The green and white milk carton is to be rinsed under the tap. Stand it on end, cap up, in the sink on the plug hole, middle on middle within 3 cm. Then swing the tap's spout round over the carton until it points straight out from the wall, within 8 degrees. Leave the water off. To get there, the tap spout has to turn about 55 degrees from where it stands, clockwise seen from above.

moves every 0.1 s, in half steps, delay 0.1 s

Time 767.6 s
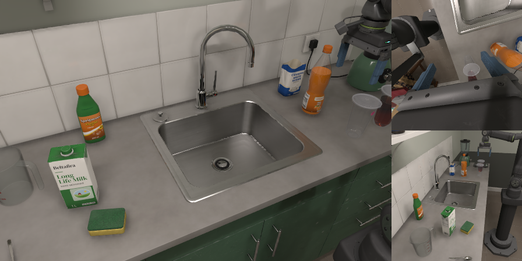C538 R618604449500600500458500591110

hold
R486502497
R463504490499500502500
R435508484498502506500
R412510478496502509500
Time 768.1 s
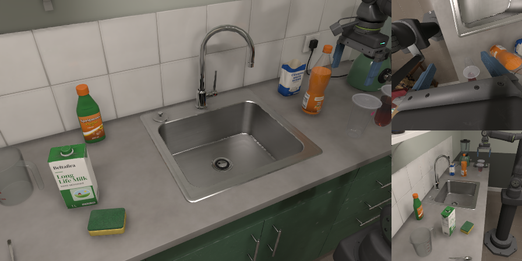C538 R610604447498600500458500591110

R395512473496502511500
R387512472495504513500
R384512473494504515500
R385512471496504518500
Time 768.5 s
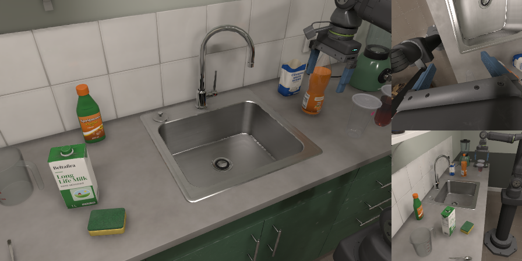C538 R590607442491600497460499592110

R388512473496504518500
R388512473494506517500
R386512474493506519500
R387512472494504521500
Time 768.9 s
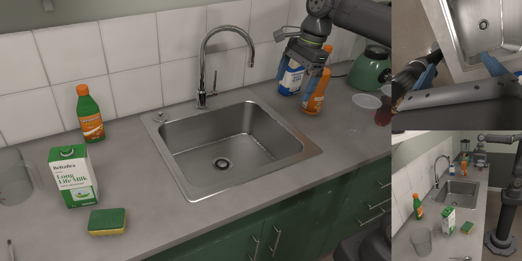C538 R566609436480598494464498593110

R385512471494504521500
R386510474494506521500
R386510474492506521500
R388510475492506521500
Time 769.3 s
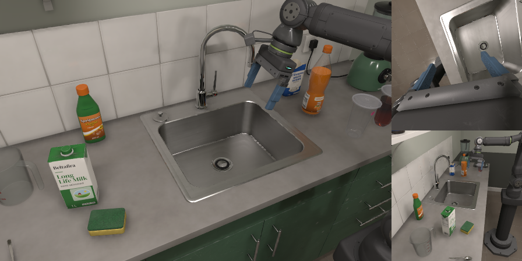C538 R539612429464593490468498595110

R386510474494506521500
R384510473494506521500
R386510474494504521500
R388510475495504519500
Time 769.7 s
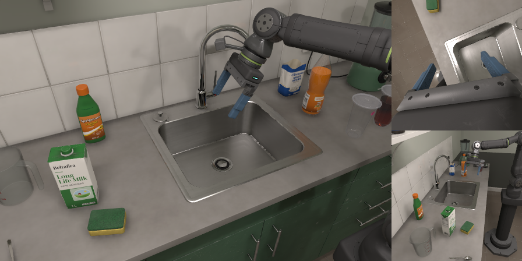C538 R514614424451586487472498596110

R386510474495506519500
R386510474493506519500
R388510475493504519500
R390510475496504518500
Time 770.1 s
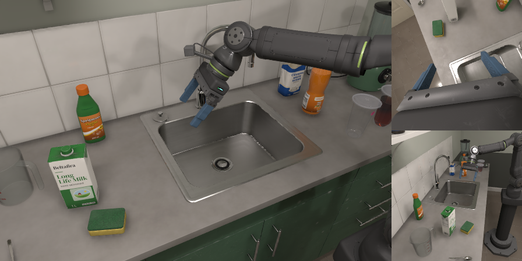C538 R493616418442580486475499597110

R386510474496504516500
R388512475497504514500
R387514477497504514500
R388514475496504511500
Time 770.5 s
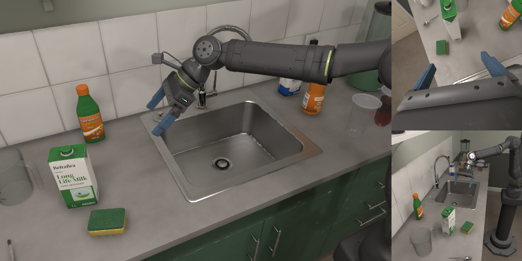C538 R469619413433573485478499597110

R387518477496502509500
R391522478
R396524480
R400526477
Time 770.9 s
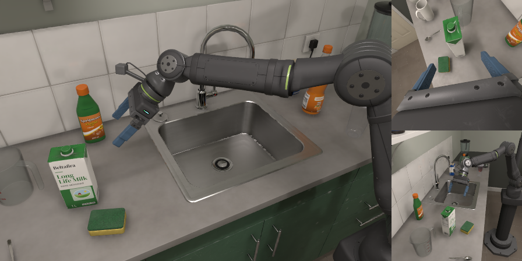C538 R443623407430570484479500598110

R415526483
R440522488
R465514495
hold
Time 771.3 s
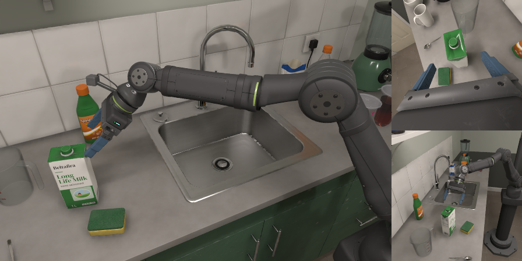C538 R429628403430570485479500598110

R497500501
hold
hold
R490510498
R474526495
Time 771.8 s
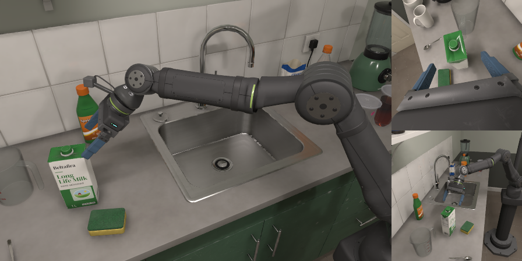C538 R429628403430569485479500598110

R459542491
R449550487
R448552485
R456546487
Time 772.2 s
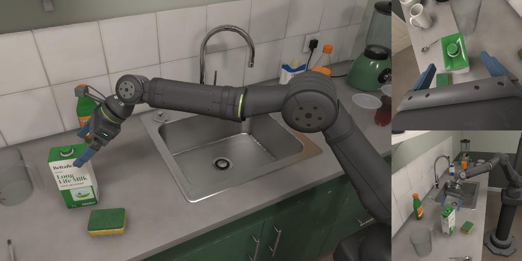C538 R420637401430569485479500598110

R467532492
R473526492
R483516494
hold
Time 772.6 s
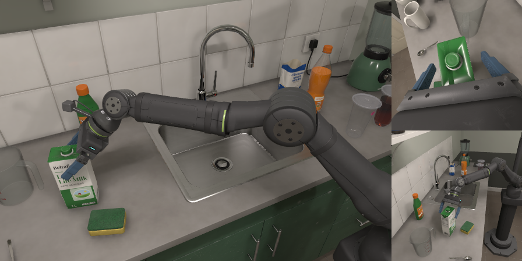C538 R413644399430569485479500598110

hold
R500502500500500500460
R499502502500500500460
R499500502500500500460
hold
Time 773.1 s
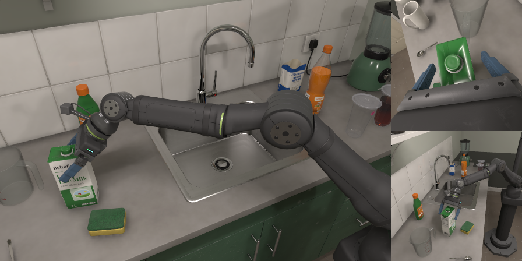C538 R412645399430569485479500598110

R501500498500500500460
hold
hold
R500500500
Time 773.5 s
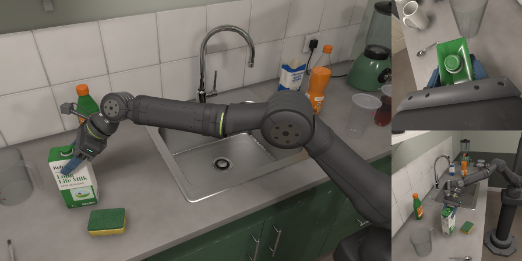C538 R412645399429569485479500598059

hold
hold
R500486500
R500468500
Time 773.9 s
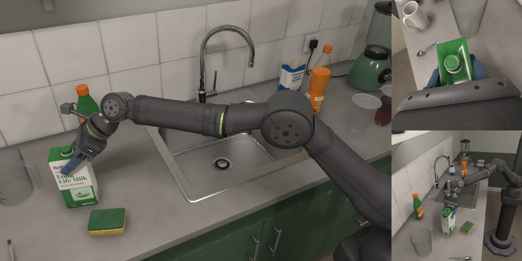C538 R412644399430570485479500598059

R500444500
R500434500
R502442501
R502456501
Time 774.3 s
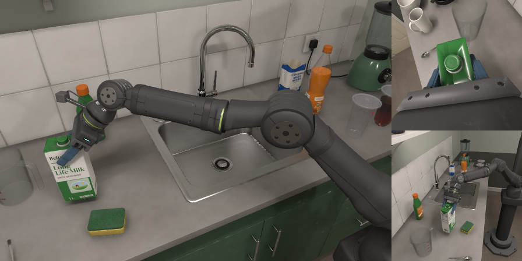C538 R412633399430570485479500598059

R502476501
hold
R500496500
hold
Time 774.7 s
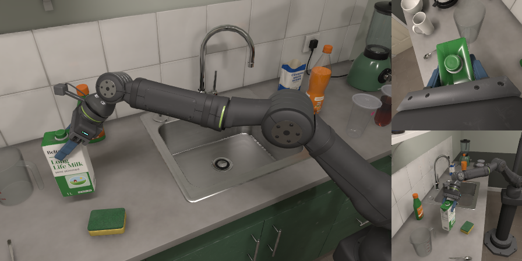C538 R412631399430569485479500598059

R505496504
R520496514500502500500
R541494528
R565492544500502500500
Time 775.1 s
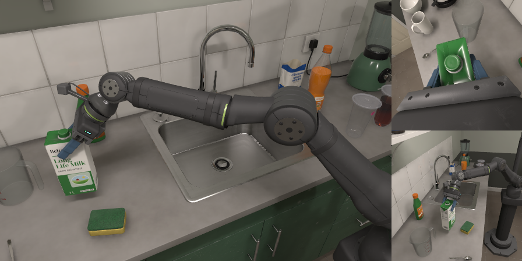C538 R415631401430569485480500598059

R582496559500504500500
R595496566500506500500
R593496565501506498500
R593494565501506498500
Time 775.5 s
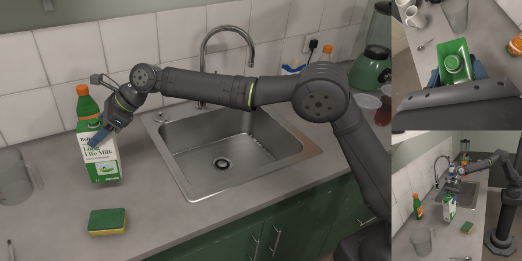C538 R435631415429569488483500599059

R593496565500506500500
R596496568500508500500
R592496567500508500500
R592494567500506500500
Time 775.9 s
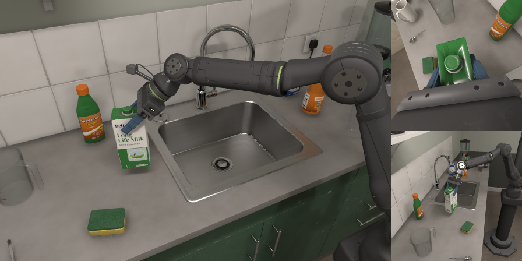C538 R455631429428569492489500599059

R594496568500506500500
R591498564500508500500
R593496565500508500500
R592496567500508500500
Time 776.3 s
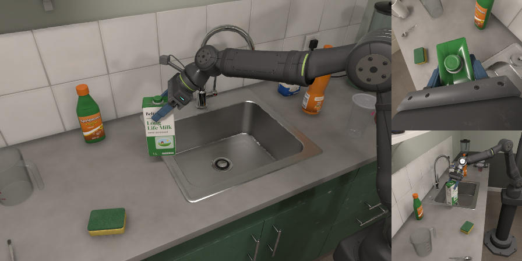C538 R475631444428569496494500600059

R590496566500506500500
R593498565500506500500
R591496564500506500500
R594496568500506500500
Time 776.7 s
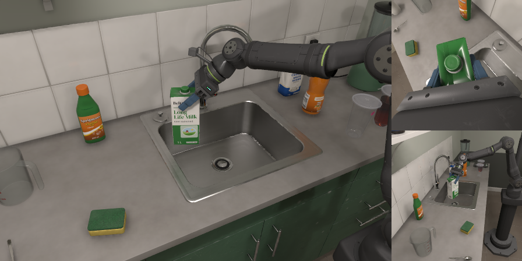C538 R492631456428569499498500600059

R592498567500504500500
R593508565500504500500
R589524564
R578546555
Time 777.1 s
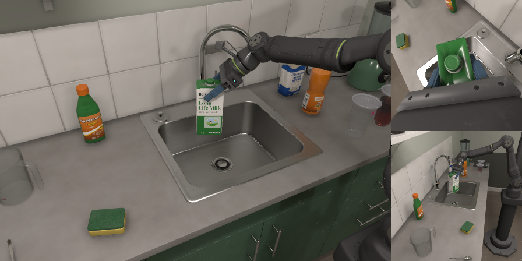C538 R514634472428570501502500600059

R566568546
R549588534
R532598523
R515608510
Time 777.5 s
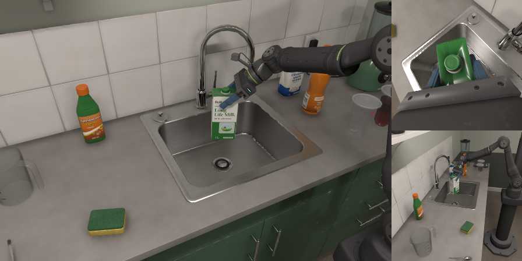C538 R525651480428569501501500600059

R508612501
R503608499
R503600499
R503582499
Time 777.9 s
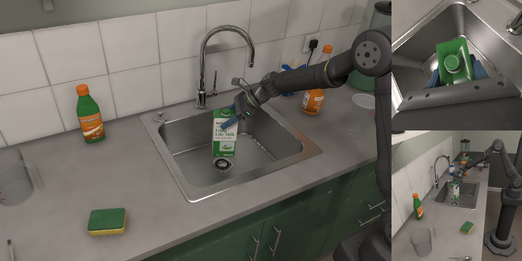C538 R526675480428569501502500600059

R503560499
R501536498500500500500
R501524498
R501516498
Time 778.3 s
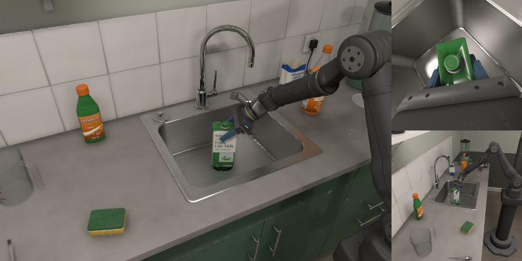C538 R526685480428569501502500600059

R503514499
R503506499
hold
hold
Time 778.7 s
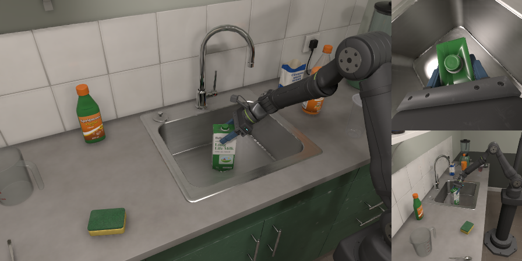C538 R526687480428569501502500600059

R500506500500500500528
hold
hold
hold
